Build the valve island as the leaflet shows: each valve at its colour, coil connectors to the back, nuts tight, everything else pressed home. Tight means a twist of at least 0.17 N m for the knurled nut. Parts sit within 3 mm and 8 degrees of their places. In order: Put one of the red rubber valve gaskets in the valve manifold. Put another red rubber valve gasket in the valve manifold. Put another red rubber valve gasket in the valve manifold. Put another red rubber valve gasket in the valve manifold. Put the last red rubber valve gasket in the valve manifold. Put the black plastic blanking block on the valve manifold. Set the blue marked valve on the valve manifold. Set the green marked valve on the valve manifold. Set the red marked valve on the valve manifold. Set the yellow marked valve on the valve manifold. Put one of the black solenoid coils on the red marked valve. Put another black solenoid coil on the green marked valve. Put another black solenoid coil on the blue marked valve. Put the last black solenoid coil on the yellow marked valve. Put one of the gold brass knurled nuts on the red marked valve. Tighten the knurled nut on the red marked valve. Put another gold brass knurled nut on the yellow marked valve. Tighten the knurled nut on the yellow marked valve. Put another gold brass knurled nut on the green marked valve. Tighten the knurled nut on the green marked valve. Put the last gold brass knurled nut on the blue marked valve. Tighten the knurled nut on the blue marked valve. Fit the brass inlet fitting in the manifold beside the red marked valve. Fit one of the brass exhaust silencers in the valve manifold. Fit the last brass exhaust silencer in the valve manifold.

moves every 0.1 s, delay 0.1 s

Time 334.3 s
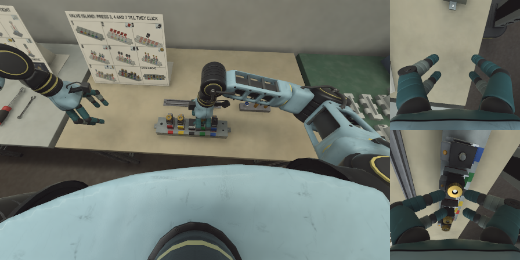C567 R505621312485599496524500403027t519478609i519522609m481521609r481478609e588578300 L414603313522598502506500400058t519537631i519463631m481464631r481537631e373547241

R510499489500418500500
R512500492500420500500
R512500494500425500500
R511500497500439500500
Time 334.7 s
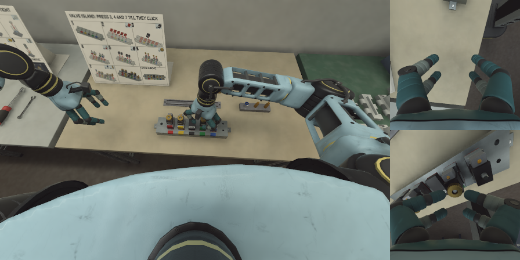C567 R508621309495599485594500466027t519478609i519521609m481521609r481478609e586573303 L414603313522598502506500400058t519537631i519463631m481464631r481537631e373547241

R509499498499455500500
R506499499499473500500
hold
hold
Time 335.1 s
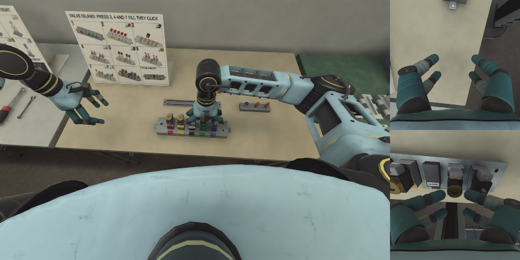C567 R511621309501599484600500505027t519478609i519521609m481521609r481478609e585571304 L414603313522598502506500400058t519537631i519463631m481464631r481537631e373547241

hold
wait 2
Rt500505500i500495500m500495500r500505500
hold
Rt500505500i500495500m500495500r500505500
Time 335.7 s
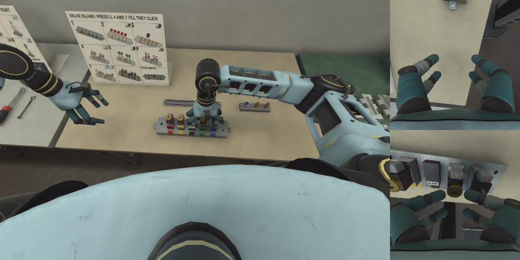C567 R511621309501599484600500506025t519479609i519521609m481521609r481479609e585571304 L414603313522598502506500400058t519537631i519463631m481464631r481537631e373547241

Rt500505500i500495500m500495500r500505500
Rt500505500i500495500m500495500r500505500
Rt500503500i500495500m500495500r500505500
Rt500499500i500500499m500495500r500505500
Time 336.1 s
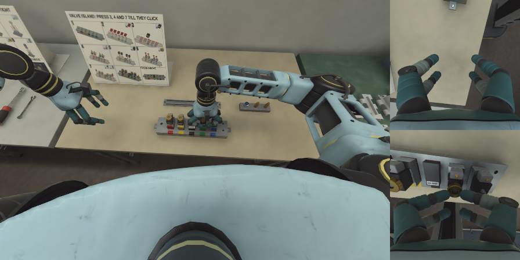C567 R511621309501599484600500506014t519485610i519515609m481515609r481485609e585571304 L414603313522598502506500400058t519537631i519463631m481464631r481537631e373547241

Ri500500499m500495500r500505500
Rm500495500r500505500
Rm500495500r500505500
Rm500495500r500505500
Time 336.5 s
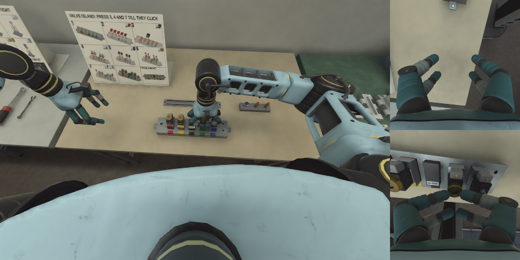C567 R511621309501599484600500506014t519485609i519515609m481509609r481491609e585571304 L414603313522598502506500400058t519537631i519463631m481464631r481537631e373547241

Rt500502499i500497499m500499499r500501499
Rt500504498i500494497m500497497r500503497
Ri500495498
R501501499
hold
R501502499i500495497
Rt500504498i500494497m500497498r500503498
Rm500496497r500504497
Rt500505497i500493496
